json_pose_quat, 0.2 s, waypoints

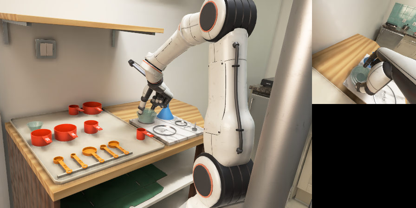R 594 -332 962, 35 2 -94, 7 -100 0, 45, tips 21 20 177, 21 111 178, 9 62 94, -14 59 84, -31 57 76. Base. Camera -110 490 1328, 60 -75 -30, -76 -64 9
{"arm": {"position": [0.594, -0.332, 0.962], "rotation": [0.005, -0.983, -0.032, -0.178], "gripper": 0.045, "thumb": [0.021, 0.020, 0.177], "index": [0.021, 0.111, 0.178], "middle": [0.009, 0.062, 0.094], "ring": [-0.014, 0.059, 0.084], "little": [-0.031, 0.057, 0.076]}, "base": [0.000, 0.000, 0.000]}

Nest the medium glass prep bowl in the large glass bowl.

{"arm": {"position": [0.594, -0.331, 0.962], "thumb": [0.022, 0.020, 0.177], "ring": [-0.014, 0.059, 0.083], "little": [-0.030, 0.058, 0.076]}}
